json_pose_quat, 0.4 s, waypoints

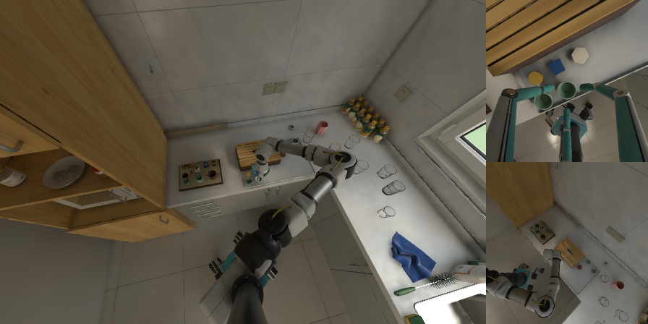R 307 -480 72, 0 0 -100, -100 0 0, 61, tips 0 -37 200, 32 19 199, -32 18 199. Base. Head -46 59. Camera 47 -61 1075, 36 -37 -86, -72 -70 0
{"arm": {"position": [0.307, -0.480, 0.072], "rotation": [0.000, -0.707, 0.707, 0.002], "gripper": 0.061, "thumb": [0.000, -0.037, 0.200], "index": [0.032, 0.019, 0.199], "middle": [-0.032, 0.018, 0.199]}, "base": [0.000, 0.000, 0.000], "head": [-0.799, 1.026]}

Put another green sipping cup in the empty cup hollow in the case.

{"arm": {"position": [0.308, -0.479, 0.052], "gripper": 0.046, "thumb": [0.000, -0.029, 0.198], "index": [0.023, 0.014, 0.197], "middle": [-0.023, 0.013, 0.197]}, "base": [0.000, -0.001, 0.000]}
